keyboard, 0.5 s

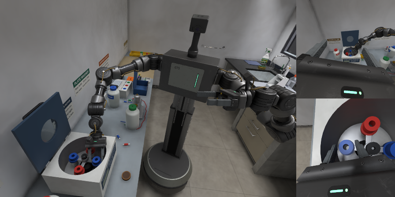R -243 790 525, 7 81 -58, -99 0 -13, 56. L 234 297 471, -100 7 3, 5 32 94, 110. Base. Camera 940, 4 56 83, 100 -7 0

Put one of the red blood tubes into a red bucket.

R> a39 r72 w43 e9
